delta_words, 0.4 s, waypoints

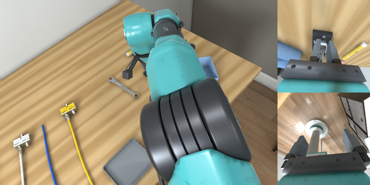R 427 368 331, 0 100 0, 95 0 32, 94. L -41 552 487, 7 99 14, -68 -6 73, 19. Camera 596, -12 82 56, 99 15 0

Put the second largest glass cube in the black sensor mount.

R right 0 L right 1 down 9 tipaway 0 close 9
